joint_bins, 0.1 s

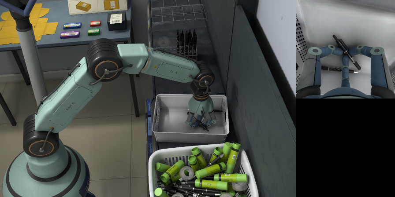R joints -15 33 82 -2 58 -137, 546 140 2, 1 -1 -100, -89 47 -1, 15, tips 0 -16 133, 16 9 133, -11 6 133. Torso joints 293. Base. Camera 434 -744 1012, -7 72 -69, 100 1 -8

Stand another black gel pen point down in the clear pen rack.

128 128 128 128 128 128 3 128 130 127 126 126 126 130 127 126 128 128 128 128
